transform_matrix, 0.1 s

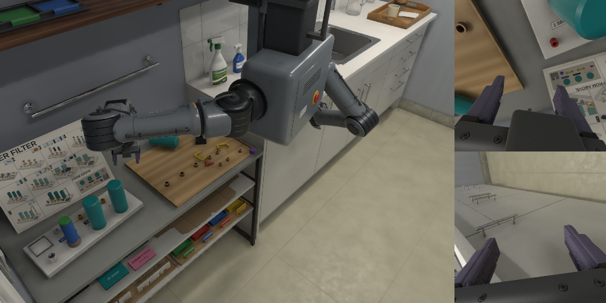R 18 -593 66, -4 -71 -70, -2 70 -71, 94. L 520 269 181, 28 -6 -96, 64 76 14, 74. Base. Camera -387 925 1118, 41 -64 -65, -84 -54 0
right matrix: -0.999 -0.017 -0.043 0.018 0.019 0.700 -0.714 -0.593 0.042 -0.714 -0.699 0.066; gripper: 0.094
left matrix: -0.718 0.638 0.280 0.520 0.651 0.757 -0.056 0.269 -0.248 0.142 -0.958 0.181; gripper: 0.074
base: 0.000 0.000 0.000

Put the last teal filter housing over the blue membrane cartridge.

right matrix: -0.999 -0.017 -0.042 0.018 0.019 0.700 -0.714 -0.593 0.041 -0.714 -0.699 0.066
left matrix: -0.792 0.512 0.333 0.528 0.530 0.847 -0.043 0.221 -0.304 0.142 -0.942 0.168
